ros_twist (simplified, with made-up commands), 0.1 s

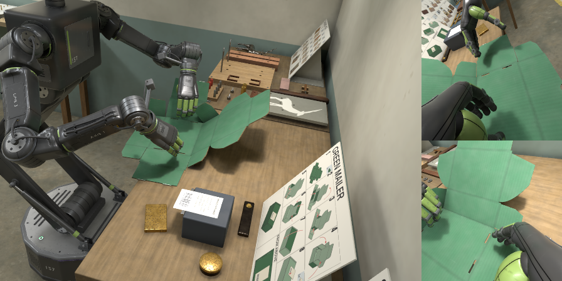R 463 -178 905, -38 55 -74, 92 26 -29, 96, tips 16 -12 123, 21 106 124, 4 106 126, -12 107 122, -28 104 102. L 457 43 895, -13 6 -99, -36 93 10, 36, tips 15 -22 124, 21 -72 125, 4 -73 125, -12 -73 121, -27 -75 109. Base. Camera 777 -1059 1507, -14 83 -54, 97 23 10

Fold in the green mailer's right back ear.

right_twist: {linear: {x: 0.069, y: -0.091, z: 0.014}, angular: {x: 0.53, y: 0.25, z: -0.39}}
right_gripper: {position: 0.096}
right_thumb: {thumb_x: 0.000, thumb_y: 0.000, thumb_z: 0.000}
right_index: {index_x: 0.000, index_y: 0.000, index_z: 0.000}
right_middle: {middle_x: 0.000, middle_y: 0.000, middle_z: 0.000}
right_ring: {ring_x: 0.000, ring_y: 0.000, ring_z: 0.000}
right_little: {little_x: 0.000, little_y: 0.000, little_z: 0.000}
left_twist: {linear: {x: 0.035, y: 0.019, z: -0.180}, angular: {x: 0.09, y: -0.19, z: -0.36}}
left_gripper: {position: 0.036}
left_thumb: {thumb_x: 0.000, thumb_y: 0.000, thumb_z: 0.000}
left_index: {index_x: 0.000, index_y: 0.000, index_z: 0.000}
left_middle: {middle_x: 0.000, middle_y: 0.000, middle_z: 0.000}
left_ring: {ring_x: 0.000, ring_y: 0.000, ring_z: 0.000}
left_little: {little_x: 0.000, little_y: 0.000, little_z: 0.000}
cmd_vel: {linear: {x: 0.000, y: 0.000}, angular: {z: 0.00}}
